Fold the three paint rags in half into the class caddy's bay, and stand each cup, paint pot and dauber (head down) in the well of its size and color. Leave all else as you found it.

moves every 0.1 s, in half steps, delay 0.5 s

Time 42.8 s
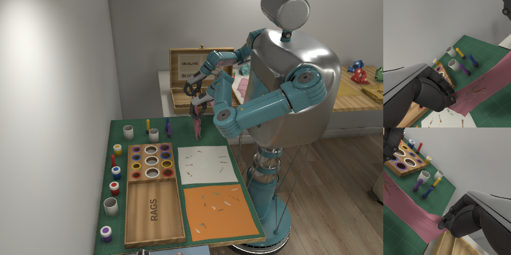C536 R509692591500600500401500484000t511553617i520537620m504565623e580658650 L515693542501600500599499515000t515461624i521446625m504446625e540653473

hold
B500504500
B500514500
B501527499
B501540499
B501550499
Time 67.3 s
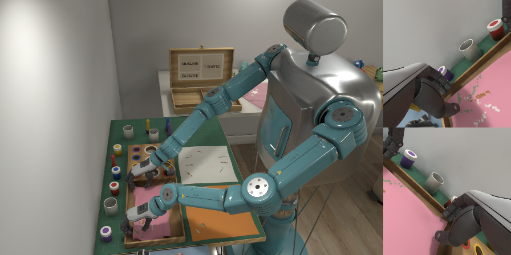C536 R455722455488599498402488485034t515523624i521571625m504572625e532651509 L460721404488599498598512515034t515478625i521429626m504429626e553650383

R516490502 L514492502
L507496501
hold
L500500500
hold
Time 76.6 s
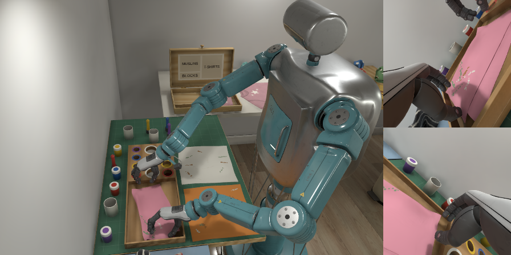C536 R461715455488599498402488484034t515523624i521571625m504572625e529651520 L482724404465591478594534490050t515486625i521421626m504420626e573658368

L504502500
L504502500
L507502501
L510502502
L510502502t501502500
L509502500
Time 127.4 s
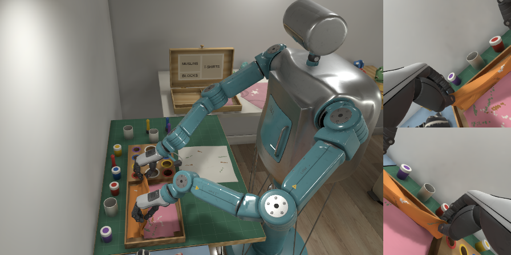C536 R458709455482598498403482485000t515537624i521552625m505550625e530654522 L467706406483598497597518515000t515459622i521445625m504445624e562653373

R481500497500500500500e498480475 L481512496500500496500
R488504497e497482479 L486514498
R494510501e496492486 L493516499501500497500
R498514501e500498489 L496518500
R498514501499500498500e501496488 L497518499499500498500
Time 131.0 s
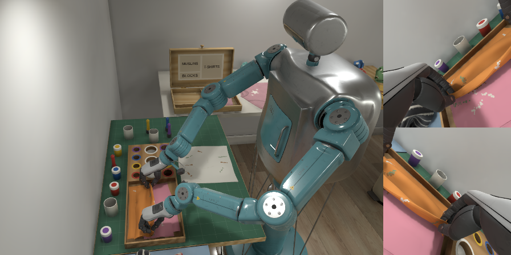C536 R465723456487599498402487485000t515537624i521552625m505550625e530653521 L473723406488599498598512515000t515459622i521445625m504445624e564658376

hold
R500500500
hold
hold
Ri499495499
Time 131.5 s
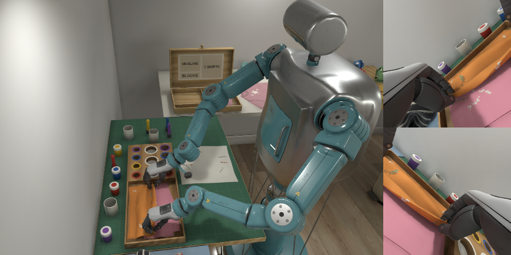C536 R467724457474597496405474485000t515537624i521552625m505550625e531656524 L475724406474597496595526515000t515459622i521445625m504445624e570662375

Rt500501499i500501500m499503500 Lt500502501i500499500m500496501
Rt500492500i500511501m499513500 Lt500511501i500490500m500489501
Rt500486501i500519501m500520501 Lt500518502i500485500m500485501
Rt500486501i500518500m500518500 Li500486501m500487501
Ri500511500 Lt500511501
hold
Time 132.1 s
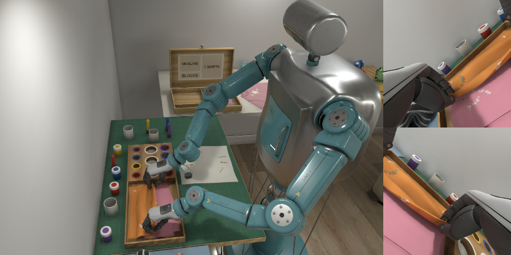C536 R467724457474596496405473485000t515537624i521551625m505550625e531656525 L475724406474596496595526515000t515459622i521445625m504445624e570662375

Rm500501500 Lt500502500
hold
hold
hold
hold
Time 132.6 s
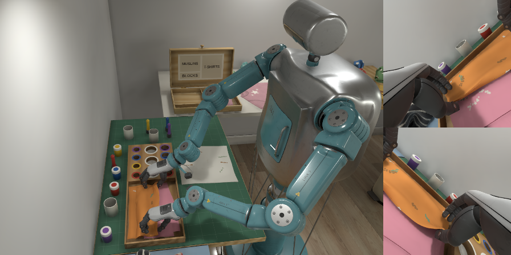C536 R467724457474596496405473485032t515523624i521570625m504571625e531656525 L475724406474596496595526515032t515477624i521430626m504429625e570662375

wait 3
R503500501 L503500501
R507498501 L506498499
R510496502 L511496500
R512496501 L513496501
R514494502 L516494502
R519490503 L517490503
R519486503 L519486504
R519482503 L519484503
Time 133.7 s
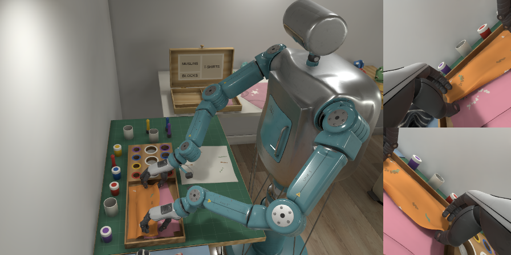C536 R468723457474596496405473485034t515522624i521571625m504571625e531656525 L475724407474596496595526515034t515478624i521429626m504429626e571662375

R517478503 L516478502e505488482
R514472502 L514472502
R512468501 L512468501
R509468500 L510468502
R507472501 L507470501
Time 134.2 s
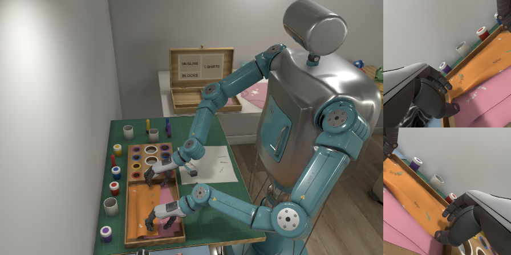C536 R472721458474596496405473485034t515522624i521571625m504571625e531657528 L480721407474596496595526515034t515478624i521429626m504429626e573662372

R505478502e492486508 L505476502
R503486501 L503486501
hold
hold
hold
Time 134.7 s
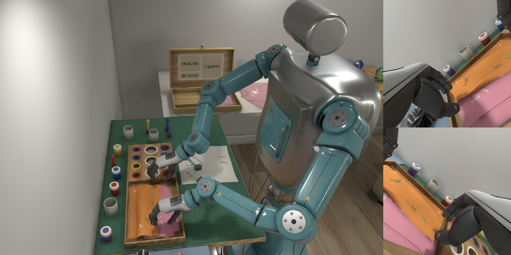C536 R476713458474596496405473485034t515522624i521571625m504571625e530655532 L483713408474596496595526515034t515478624i521429626m504429626e575659368

R507500510 L506500508499500498500
R516500521501500497500 L513500520501500497500
R523502536500500496500 L521500537500502496500
R528502544501502493500 L527500547500502496500
R537500558501502493500 L536502561501500493500
R544500568500502491500e508494571 L542502569502500490500e489516525
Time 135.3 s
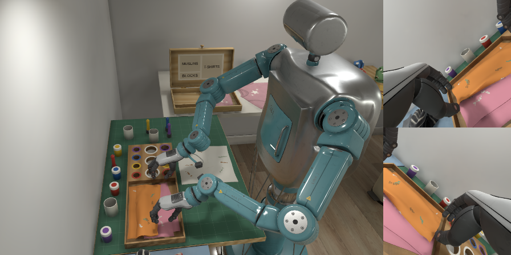C536 R476711458474596496405473485034t515522624i521571625m504571625e529653534 L484711408474596496595526515034t515478624i521429626m504429626e575658367

R544502574502502490500e511490574 L544502574502502490500e486516528
R544502574502500490500e515490572 L544500574500502491500e486518533
R548502573502500490500e519490572 L544502574500502491500
R548502573502502490500e523488571 L544502574500502491500
R546502574502502490500e526486569 L544502574502500490500
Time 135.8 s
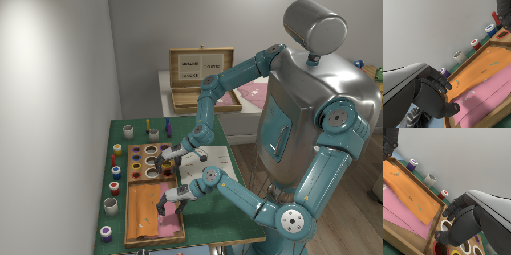C536 R483711468478597497404477486034t515522624i521571625m504571625e530654544 L490711418478597497596522514034t515478624i521429626m504429626e575661370

R546502574502502490500e529482570 L544500574502500490500
R546502574502502490500 L544500574502502490500
R546502574500502491500 L544502574500502491500
R546504574500500491500 L544504574500502491500
R546506574502500490500 L544506574500502491500
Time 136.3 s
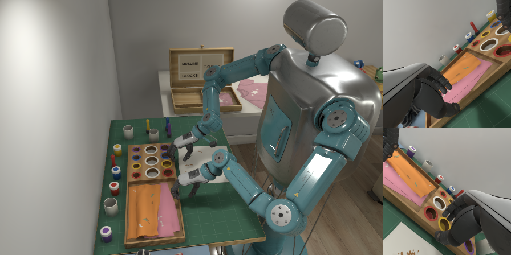C536 R495711488486599498402486487034t515522624i521571625m504571625e534651563 L502712437486599498598514513034t515478624i521429626m504429626e572666379

R544514570502502490500 L545516572502500490500e497516558
R543524566502502490500 L543524566502500490500
R537534558500500491500 L536534556500500491500
R531540545501500493500 L528540544501500493500
R522540534502500495500 L521540532
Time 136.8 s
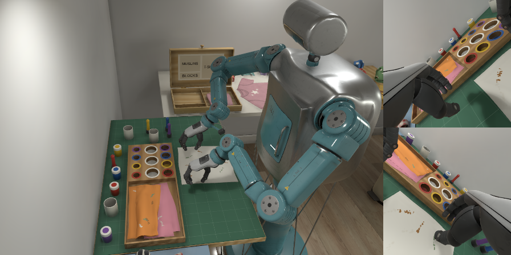C536 R508712507494600499401494488034t515522624i521571625m504571625e544646582 L514712457494600499599506512034t515478624i521429626m504429626e570672393

R517536523 L517534523501502497500
R513528518501500497500e504498505 L512526517
R508520512 L510520513501500497500
R503510507 L506510508
L501504502
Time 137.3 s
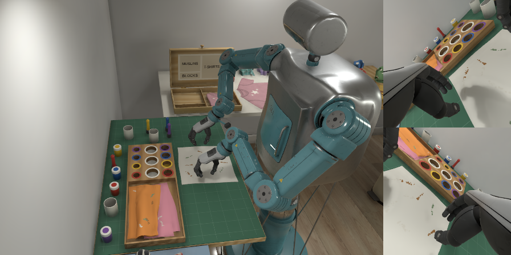C536 R519719523501600500401501488034t515522624i521571625m504571625e555641593 L525719473502600500599498512034t515478624i521429626m504429626e571676406

hold
hold
hold
R499504498 L500504500
R501510497 L500512500
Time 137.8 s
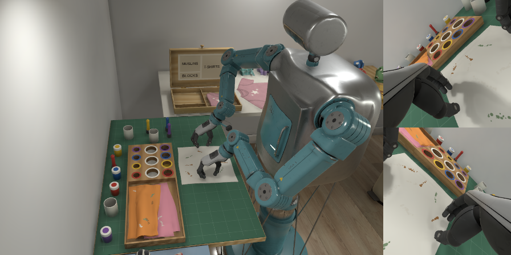C536 R522725528503600501401503488034t515522624i521571625m504571625e557641594 L528725478504600501599496512034t515478624i521429626m504429626e573678410

R502516499 L500518500
R500518500 L500520500
R500514500 L500520500
L502516499
R500504500 L502514499
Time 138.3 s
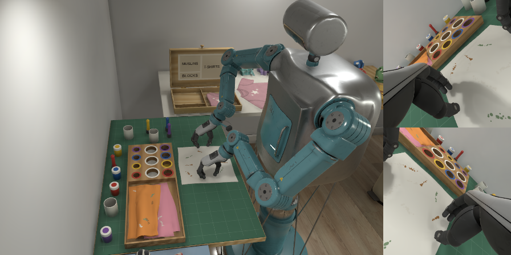C536 R522726528503600501401504488034t515522624i521571625m504571625e556642594 L528726478504600501599496512034t515478624i521429626m504429626e573678410

L503512501i500499500
R498504501 L503510501i500498500
L503508501
R500504500 L502506499i500497500
hold
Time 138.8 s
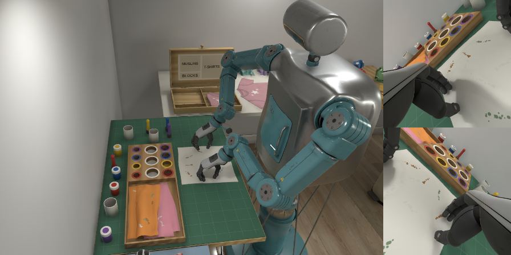C536 R522729527503600501401503488034t515522624i521571625m504571625e556643593 L528730478503600501599497512033t515478624i521430626m504429625e574679410

R500502500 L502504499m500498501
R500502500 Li500497501
R500504500 L502506499
hold
hold
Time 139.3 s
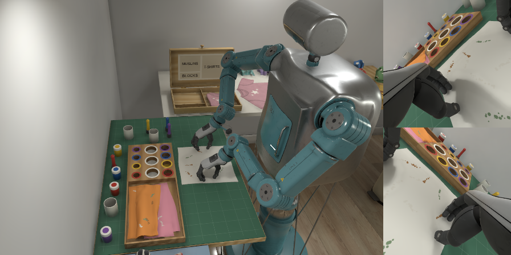C536 R522730527503600501401503488034t515522624i521571625m504571625e556644593 L528730478503600501599497512033t515478624i521430625m504429625e575679410

Ri500501500
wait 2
R501504502t500505500i500495500m500495500 L502506499t500494500i500505500m500505500
R503504501t500510500i500490500m500490500 L503506501t500490500i500510500m500511500
R505504502t501509498i500494499m500497499 L506506499t501490498i500506499m500504499
R510504502t499500500i500499500m500498500 L512506501t500499500i500502500m500502500
R512504501t500502500i500497500m500501500 Lt500497500i500501499m500503500
R510504502t499500501m500501500 L512506501t500492498i500511498m500505499
R510504502t500502501 L512506501t502476491i499522493m500510496
R510506502t500503499i500497499m500498499 L512506501t500500501i500502499m500502500
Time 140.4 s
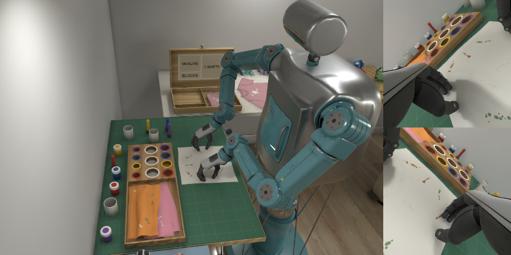C536 R522730527503600501401503488023t515528624i521565625m504567626e556644593 L527730478503600501599497512024t515471624i521431626m504434626e575679410

R510506502t502518494i499486495m500492498 L507504501t501494498i500504498m500503499
R510506502t500502500i500498499m500499500 L504502500t499512504i501494503m500498502
R507504501i500501500m500497501 L504504500t500501500i500500501m500500501
R505502502m500498501 Lt501490496i500507498m500504499
Ri500504501 L504506500t499505502i500500501m500499501
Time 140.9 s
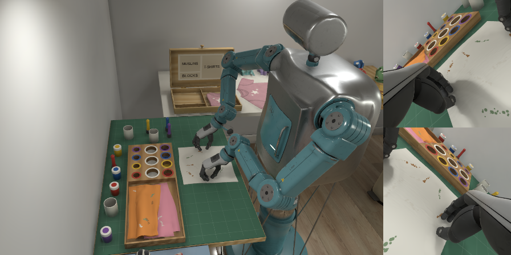C536 R524730528503600501401503488021t515531624i521564626m504569625e557644593 L530730478504600501599496512000t516456620i520443623m504441623e575680410

Rt500501500i500501500m500499500 Lt500499500i500501500m500501500
Rt501513496i500493498m500496499 L504506500t499511504i500496503m500497502
Rt500499500i500500501m500501500 Lm500497502
Rt500504499i500499500m500498500 Li500495502m500497502
Rt501508498i500496499m500496499 Lm500497502
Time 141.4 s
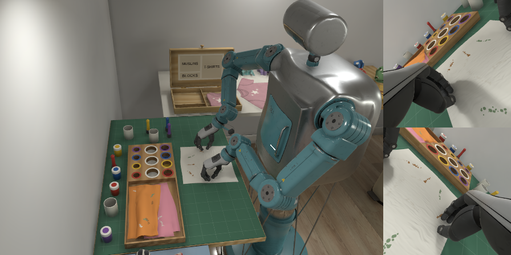C536 R525730528503600501401503488015t515534624i521562625m504566625e558644593 L530730478504600501599496512000t516457621i521442623m504442624e576680410

Rt502517493i499491496m501493498 Lt500501500i501494502
Rt502514494i499492497 Lt500502500i501493502m500495502
R500504500497502503500t500500499i500501500m500500499 L500506500498500505500t500509499i501486501m500488501
R496502500496502511500t500482504i501512502m500510502 L498504501496500511500t500514500i501478501m501481501
R491502500496500515500t499472504i501520502m499516502 L496502500496500515500t500516500i501472500m501475500
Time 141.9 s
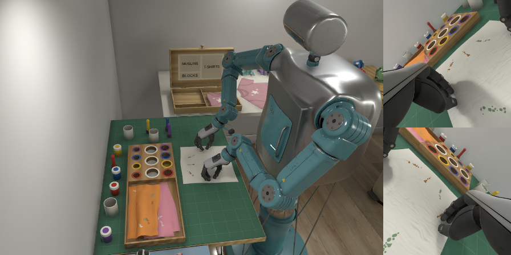C536 R525730528503600501401503488010t515538623i521559625m504565625e558644593 L531730478503600501599497512010t515466625i521442625m504440625e576680410

R488502499497500517500t499473503i500521502m500516502 L492502497497500517500t500514500i500476499m501479500
R488504499t499477502i500515501m500514501 L492504497t500513500i500492499m500494500
R491506500t500479501i500505500m500505500 L490506498t500511500i499505500m499505500
R488506499500500500500t500480501m500501500 L488506497i500510501m499508500
R488506499t500481501i500499500m500498500 L488506497
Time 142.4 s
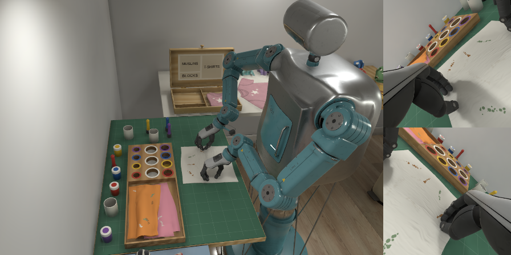C536 R525730528498600500401498489007t516540622i521559624m504564624e559645594 L531730478498600499599502512031t515475624i522429626m504428626e577680411

R488506499t500483501 L488506497i500504500m500503500
R488504499t500485501 L488504497t500501501
R488506499 L485504496t500498501
R487506499t501490501 L485504496t500495501
R489506500t501494501 L485504496t500491500
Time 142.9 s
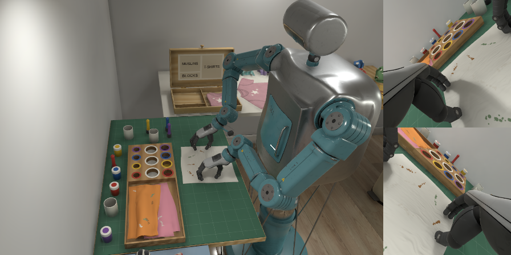C536 R520730527492600498401492489043t515520623i521578625m504579625e559646593 L527730478493600498599508512052t515487624i521420625m504421625e576680411

R492504501t502497501 L487504495t500487500
R494506501t502501501 L488504497t500485500
R494506501t502504501 L488504497t501485499
R491504500t501507500 L488504497t501485499
R489504500t502509500 L488504497t501486499
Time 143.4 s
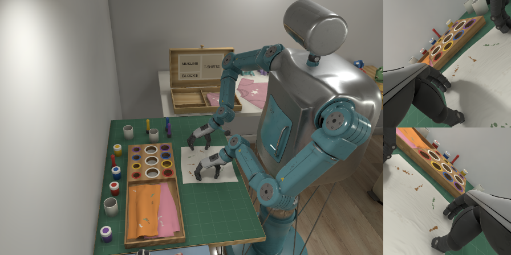C536 R517729527493600498401492489055t514508624i521577625m504577625e557646592 L525729478493600498599507512057t515495625i521423625m504423625e575679411

R489504500t502512500 L488502499t501488499
R489502500t502515500 L490504498
Rt502516499 Lt501494499
Rt501515499 Lt501497499
Rt501513498 Lt501498500
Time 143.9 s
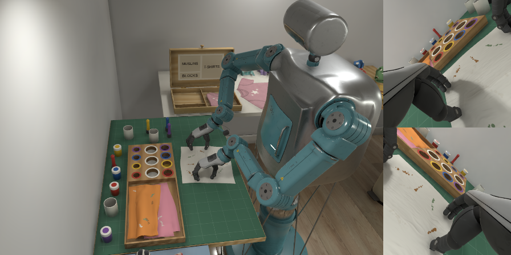C536 R516729527494600498401493489057t515505625i521577625m504577625e557646592 L523730477493600498599507512046t515484624i521423625m504423625e574679411

Rt500510499 Lt501500500
Lt501501500
Rt499503500 Lt501501500
Rt499501500 Lt501502501
Rt499499500 Lt500503501
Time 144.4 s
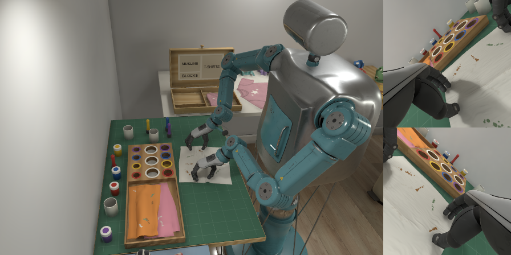C536 R515729527493600498401493489046t516516624i521577625m504577625e557646592 L522730477493600498599508512039t515477624i521423625m504423625e574679411

Rt499498500 Lt500504501
Rt499497500
Rt499496500 Lt500505500
R500498500t499501500i500495500m500495500 L502502499t500500501i500504500m500504500
R502492499502502499500 L503498501500502500500t500495499m500502499
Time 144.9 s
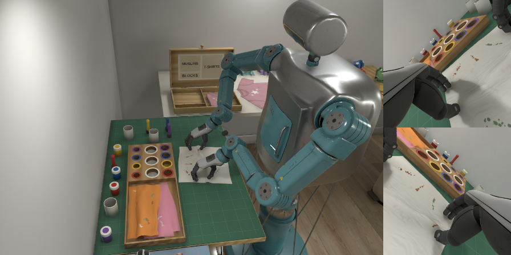C536 R514730527492600498401492489039t516523624i521577625m504577625e557646592 L521730477492600498599508512041t515479624i521423625m504423625e574679411

R506488499t500502501i500495500m500495500 L504496500501504497500t500500501i500501500m500502500
R512484501501502497500t501506500i500496500m500499500 L504494500502502495500t500496499i500503499m500502499
R519486503500500496500t500499500i500499500m500499500 L502494499503500492500t500502500i500501500m500501500
R524490505501500493500t500499500 L503498501502500490500m500501500
R528498505
R526502504 L503500501
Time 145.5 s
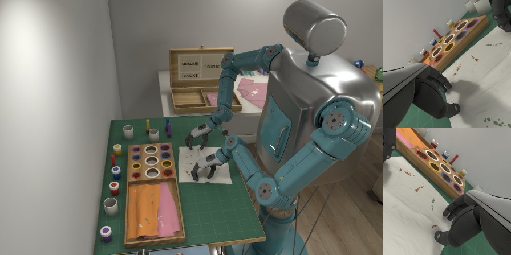C536 R514728527493600499401492490036t515522624i521573625m504573625e557646592 L522729477493600498599507511036t515478624i521426625m504426625e574679411

R521508502 L502502499
R512512501 L502504499
R504512500 L500504500
hold
hold
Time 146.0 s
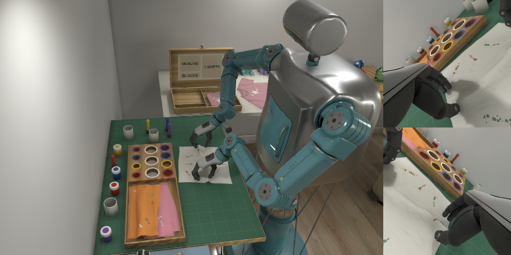C536 R520726527496600500401496490034t515523624i521571625m504572625e558644594 L522729477499600500599501510037t515479624i521427625m504427625e573678410

hold
R500504500 L500504500
R500512500 L500508500
R500514500 L500510500
R499512498499500498500 L500508500
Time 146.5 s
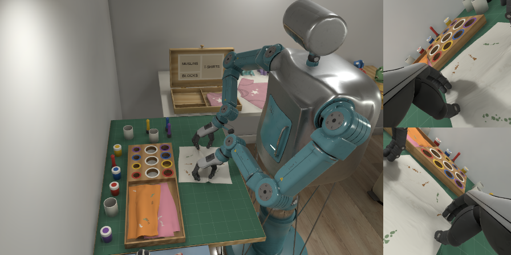C536 R523728528496600500401496490034t515522624i521571625m504572625e559645594 L523729477499600500599501510037t515479624i521427625m504427625e574678410

R500508500 L500508500
L500508500499500498500
hold
hold
R500506500t502499501 Lt500500501
L502506499
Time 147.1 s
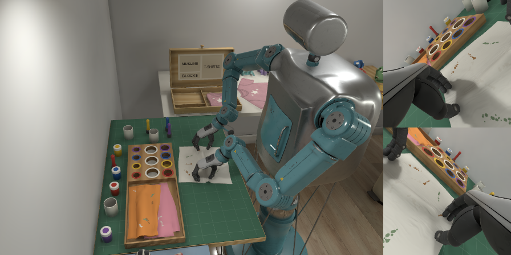C536 R523730528497600500401497490034t514522624i521571625m504572625e559646593 L523730477498600500599502510037t515479624i521427625m504427625e574679411

R500504500 Lm500500501
hold
Rt503499500 Lt501501500
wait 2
R500506500t501505500i500495500m500495500 L502508499t500494500i500505500m500506500
Rt501510500i500490500m500490500 Lt500489500i500510500m500511500
R500508500t501508499i500495499m500498500 Lt501492499i500504499m500503499
Rt503525493i499486496m500493498 L502510499t502475493i499514496m500510497
Rt506540484i499478491m500489495 Lt505461483i499522491m501514494
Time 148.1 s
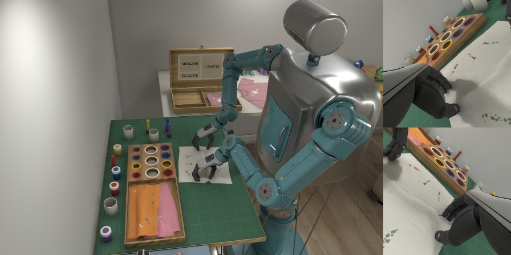C536 R522730528497600500401497490034t514522624i521571625m504572625e559646593 L523730477499600500599501510036t515479624i521427625m504427626e574679411

R492508501t506542482i499477491m500487495 L499510498t505459482i499524491m501515495
Rt504527486m500490496 Lt504474487
Ri499482492m501493498 Lm500508497
Rt504522489i500483493 Lt503477488i499518493m500509497
Rt503519492i501485495m500496500 Lt503480490i499517493
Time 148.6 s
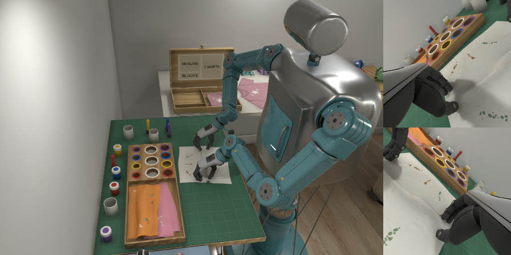C536 R523730528498600499401498490013t515534623i521559623m504564624e559646593 L523730477499600500599501510016t515468623i521438623m504435624e574679411

Rt503514495i501488496m500498500 Lt502484493i500515495m500508498
Rt501509497i498491497m500498500 Lt502488495i501512496m500507498
R497508503t501505499i498494498m500499500 Lt501493498i501508498m500505499
Rt501501500i500496499m500500501 Lt500497500i500506499m500503499
Rt501499501i500497500m500501501 Lt500500501i501503500m500502500
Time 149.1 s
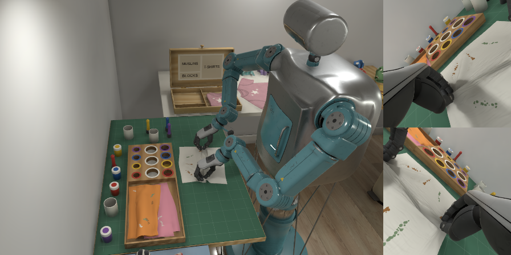C536 R522730527497600499401497490000t516543621i521557623m505556622e559646593 L523730477499600500599501510000t516456620i519442623m505441623e574679411

Rt501498501i500499500m500502501 Lt500502502i501502500
Rt500497501 Lt499503502i501501500m500501500
Rt500496502i500500501 Lt499504502
Rt500495502m500502501 Li500501500
R500508504i500501500 Lt499505501i499500500
Lt499505501i500499500
hold
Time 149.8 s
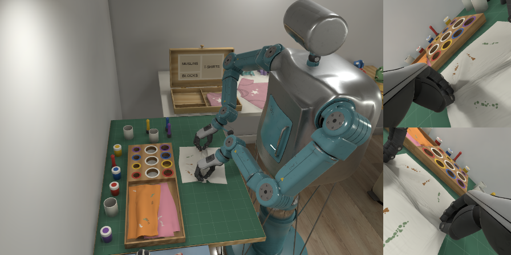C536 R522730527497600499401497490000t515542622i521557624m504557624e559646593 L523730477499600500599501510000t516457622i521443625m504442625e574679411

Ri500499500
Lt500503501
Rt500497501i500498500 Lt500501501
Rt500501500i500496499m499500500 Lt500497500i500502500m500502500
Rt500504499i499494498m500499500 L504508500t500494498i500504499m500503499
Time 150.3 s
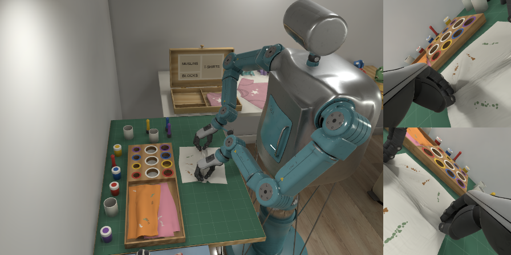C536 R522730527497600499401497490003t516540622i521559625m504557624e559646593 L523730477499600500599501510003t516460623i521443624m504442625e574679411

R502506504
L503506501m500503499
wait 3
R499504503 L504504500
R499502503
R501500502 L503502501
R501498502 L502498499
R501494502 L502494499
R500490500 L502490499
R500486500 L500486500
R500484500 L498484501
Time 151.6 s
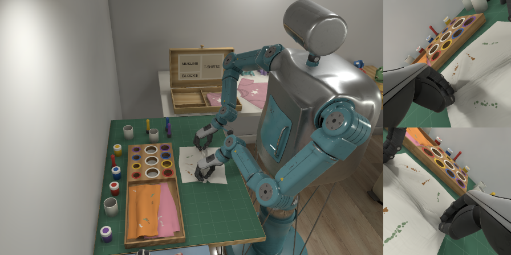C536 R522730527497600499401497490002t516540623i521557625m504557624e559646593 L523730477499600500599501510001t515459622i521443625m504442625e574679411

R500482500 L500482500t501499500
R498482501 L500482500
R500482500 L500482500
R500488500 L500488500t500503503i500500502m500502502
L500494500
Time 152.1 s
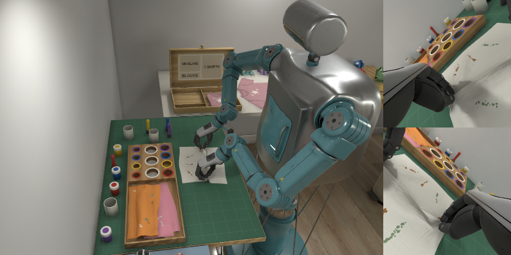C536 R522728527497600499401497490001t515541623i521556624m504557624e559645594 L523728477499600500599501510000t515457622i521446624m504444624e574679410

Lt500501502i500502501m500503501
Lt500501500m500501499
R500500500 Lt500495498i500505498m500503498
L500500500500502500500t500494498m500502499
L498502501500508500500t500501500i500497500m500496501
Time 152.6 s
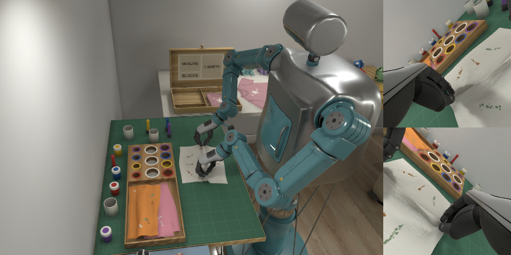C536 R522723527497600499401497490001t515541623i521556624m504557624e559643595 L523724477499600500599501510000t515458622i521445624m504445624e573678410

L499502503500510500500t500512501i500487501m500486501
L497502503t500518501i500484501m500485501
L497504503i500486500m500486500
L497508503
L497510503
L497512503
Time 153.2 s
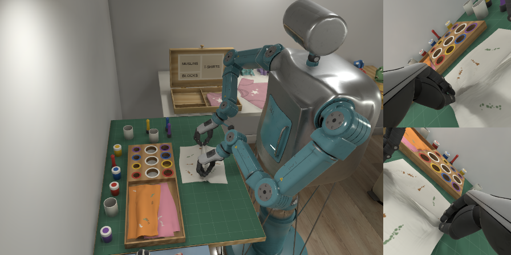C536 R522723527497600499401497490001t515541623i521556624m504557624e559643595 L523724477499600500600501508000t515458624i521447625m504448625e573678410

L498512501
L500512500
L500512500500502500500
L500510500
L500508500
